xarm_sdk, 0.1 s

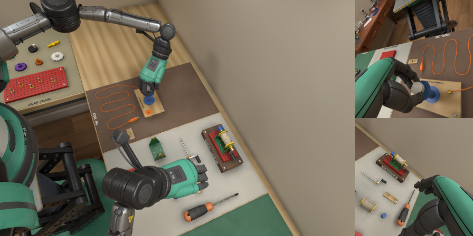R 422 -263 229, 0 0 -100, 100 0 0, 96, tips 15 -12 123, 21 106 124, 4 106 125, -13 107 122, -28 104 102. L 507 121 99, -1 -1 -100, 84 55 -1, 17, tips 19 -32 124, 23 -66 126, 5 -62 125, -10 -43 56, -22 -42 51. Base. Camera 331 -373 785, 27 42 -87, 89 -45 6
right.set_servo_cartesian([421.6, -262.7, 228.6, -179.9, 0.0, 90.0])
right.set_gripper_position(850)
right.move_thumb(14.9, -12.0, 123.1)
right.move_index(21.1, 105.6, 124.2)
right.move_middle(3.9, 106.3, 125.3)
right.move_ring(-12.6, 106.7, 121.6)
right.move_little(-28.2, 104.4, 102.2)
left.set_servo_cartesian([506.5, 121.1, 99.2, -179.3, -0.1, 123.2])
left.set_gripper_position(155)
left.move_thumb(19.1, -31.6, 123.9)
left.move_index(23.0, -66.1, 126.1)
left.move_middle(4.7, -62.1, 124.8)
left.move_ring(-10.0, -43.0, 55.8)
left.move_little(-21.9, -41.7, 51.1)
base.move(0.0, 0.0, 0.0)

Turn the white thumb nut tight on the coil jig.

right.set_servo_cartesian([421.6, -262.3, 228.7, -179.9, 0.0, 90.0])
left.set_servo_cartesian([507.1, 122.3, 99.9, -179.8, -0.1, 104.2])
left.set_gripper_position(9)
left.move_thumb(8.3, -57.6, 112.9)
left.move_index(21.1, -46.2, 118.8)
left.move_middle(5.8, -51.0, 119.0)
left.move_ring(-10.1, -43.3, 55.7)
left.move_little(-21.5, -41.7, 51.0)
base.move(0.1, 0.0, 0.0)
